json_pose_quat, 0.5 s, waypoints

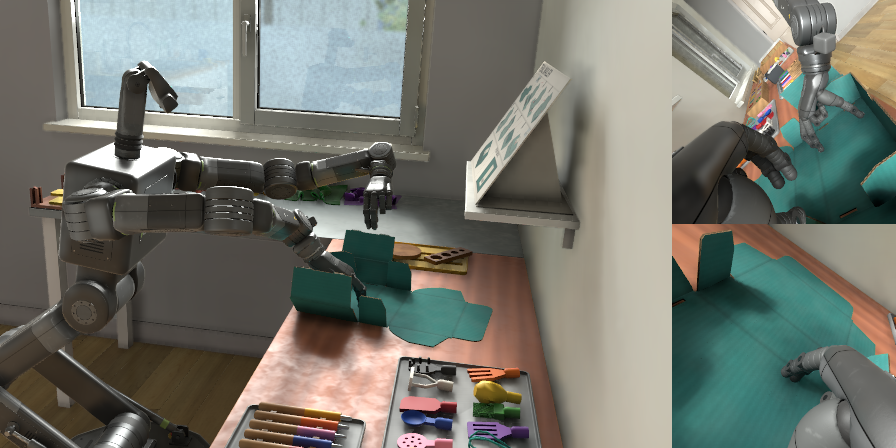R 568 15 16, 4 11 -99, 100 -9 3, 96, tips 18 -10 124, 24 101 125, 11 103 125, -10 40 66, -21 39 60. L 631 226 153, 10 -36 -93, 11 93 -35, 24, tips 15 -27 124, 24 -66 125, 6 -66 125, -10 -40 66, -22 -39 60. Base. Camera 728 -1596 731, -10 95 -30, 99 12 4
{"right": {"position": [0.568, 0.015, 0.016], "rotation": [0.027, -0.735, -0.675, -0.053], "gripper": 0.096, "thumb": [0.018, -0.010, 0.124], "index": [0.024, 0.101, 0.125], "middle": [0.011, 0.103, 0.125], "ring": [-0.010, 0.040, 0.066], "little": [-0.021, 0.039, 0.060]}, "left": {"position": [0.631, 0.226, 0.153], "rotation": [0.061, 0.046, 0.981, -0.179], "gripper": 0.024, "thumb": [0.015, -0.027, 0.124], "index": [0.024, -0.066, 0.125], "middle": [0.006, -0.066, 0.125], "ring": [-0.010, -0.040, 0.066], "little": [-0.022, -0.039, 0.060]}, "base": [0.000, 0.000, 0.000]}

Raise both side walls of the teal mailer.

{"right": {"position": [0.568, -0.022, 0.002], "rotation": [0.039, -0.706, -0.706, -0.037], "gripper": 0.083, "thumb": [0.010, -0.004, 0.125], "index": [0.023, 0.101, 0.125], "middle": [0.003, 0.101, 0.127], "little": [-0.022, 0.039, 0.060]}, "left": {"position": [0.569, 0.259, 0.112], "rotation": [0.065, -0.020, 0.944, -0.322], "thumb": [0.015, -0.027, 0.125], "middle": [0.006, -0.067, 0.125], "little": [-0.021, -0.039, 0.060]}}
